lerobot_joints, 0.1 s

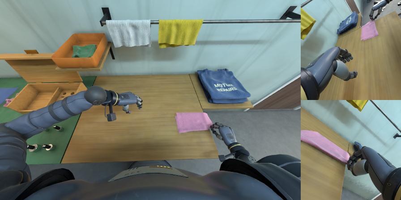R joints -47 21 26 108 -59 20 89, 325 -417 815, 56 6 -82, 82 3 56, 0, tips 16 43 122, 21 58 125, 4 58 125, -13 54 122, -27 56 109. L joints 48 51 -62 129 61 -58 7, 407 72 972, 5 -9 -100, -44 89 -10, 44, tips 15 -17 124, 21 -76 125, 4 -76 125, -12 -77 121, -27 -79 109. Torso joints 753. Base. Head -3 54. Camera 123 -3 1454, 58 -3 -81, -5 -100 0
{"right_j1.pos": -46.9, "right_j2.pos": 20.6, "right_j3.pos": 26.4, "right_j4.pos": 108.4, "right_j5.pos": -58.9, "right_j6.pos": 20.3, "right_j7.pos": 88.7, "right_grip.pos": 0, "right_thumb_x.pos": 15.8, "right_thumb_y.pos": 43.3, "right_thumb_z.pos": 121.6, "right_index_x.pos": 20.8, "right_index_y.pos": 57.8, "right_index_z.pos": 124.9, "right_middle_x.pos": 4.1, "right_middle_y.pos": 58.0, "right_middle_z.pos": 125.0, "right_ring_x.pos": -12.8, "right_ring_y.pos": 53.6, "right_ring_z.pos": 121.9, "right_little_x.pos": -27.1, "right_little_y.pos": 55.5, "right_little_z.pos": 109.4, "left_j1.pos": 47.8, "left_j2.pos": 50.8, "left_j3.pos": -62.5, "left_j4.pos": 128.9, "left_j5.pos": 60.8, "left_j6.pos": -57.5, "left_j7.pos": 6.7, "left_grip.pos": 46, "left_thumb_x.pos": 15.0, "left_thumb_y.pos": -17.3, "left_thumb_z.pos": 124.3, "left_index_x.pos": 20.9, "left_index_y.pos": -76.4, "left_index_z.pos": 125.4, "left_middle_x.pos": 4.2, "left_middle_y.pos": -76.4, "left_middle_z.pos": 125.2, "left_ring_x.pos": -12.1, "left_ring_y.pos": -77.4, "left_ring_z.pos": 121.4, "left_little_x.pos": -27.4, "left_little_y.pos": -78.8, "left_little_z.pos": 109.2, "t1.pos": 752.6, "forward.pos": 0.0, "left.pos": 0.0, "turn_left.pos": 0.0, "pan.pos": -2.8, "tilt.pos": 54.5}

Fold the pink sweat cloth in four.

{"right_j1.pos": -45.9, "right_j2.pos": 17.4, "right_j3.pos": 28.3, "right_j4.pos": 107.4, "right_j5.pos": -57.6, "right_j6.pos": 23.0, "right_j7.pos": 85.9, "right_grip.pos": 0, "right_thumb_x.pos": 16.4, "right_thumb_y.pos": 51.8, "right_thumb_z.pos": 118.5, "right_index_x.pos": 20.2, "right_index_y.pos": 49.9, "right_index_z.pos": 122.1, "right_middle_x.pos": 4.2, "right_middle_y.pos": 54.4, "right_middle_z.pos": 123.5, "right_ring_x.pos": -12.7, "right_ring_y.pos": 54.3, "right_ring_z.pos": 121.9, "right_little_x.pos": -27.5, "right_little_y.pos": 56.0, "right_little_z.pos": 109.4, "left_j1.pos": 47.8, "left_j2.pos": 50.8, "left_j3.pos": -62.5, "left_j4.pos": 128.9, "left_j5.pos": 60.8, "left_j6.pos": -57.5, "left_j7.pos": 6.7, "left_grip.pos": 46, "left_thumb_x.pos": 15.1, "left_thumb_y.pos": -17.0, "left_thumb_z.pos": 124.3, "left_index_x.pos": 21.7, "left_index_y.pos": -76.2, "left_index_z.pos": 125.4, "left_middle_x.pos": 4.2, "left_middle_y.pos": -76.3, "left_middle_z.pos": 125.3, "left_ring_x.pos": -12.1, "left_ring_y.pos": -77.2, "left_ring_z.pos": 121.4, "left_little_x.pos": -27.3, "left_little_y.pos": -79.1, "left_little_z.pos": 109.2, "t1.pos": 752.7, "forward.pos": -0.1, "left.pos": 0.0, "turn_left.pos": 0.0, "pan.pos": -2.7, "tilt.pos": 54.5}
